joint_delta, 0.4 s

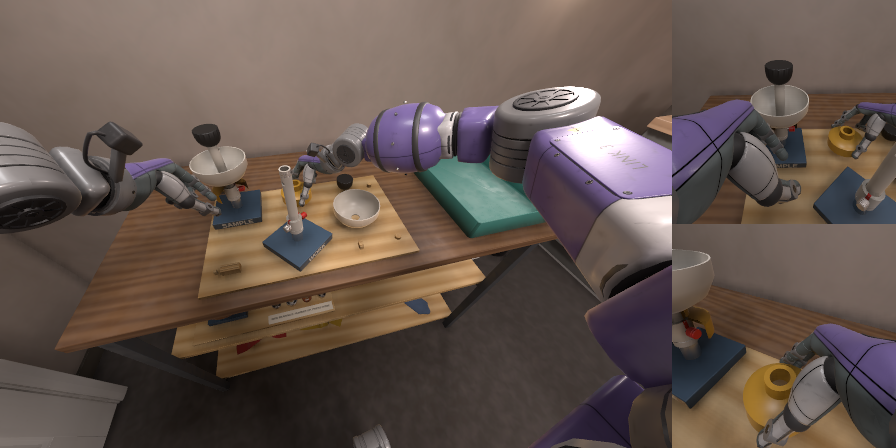R joints 119 41 -109 78 -92 24 -130, 670 -131 55, 0 50 -87, 100 0 0, 78, tips 15 0 126, 24 95 127, 6 92 125, -10 42 57. L joints 113 50 -79 120 -125 61 -87, 541 51 182, 6 -53 -85, -100 -10 0, 16, tips 15 -25 124, 15 -69 126, 7 -44 74, -10 -40 66. Torso joints 368. Base. Head -24 47. Camera 178 -32 447, 62 -27 -73, -40 -92 0

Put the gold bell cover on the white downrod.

R515503496508507508502485t500517501i499495501m500486499r500501499 L500500500501499500500501t500500500i500500500m500500499r500500500 B500500500
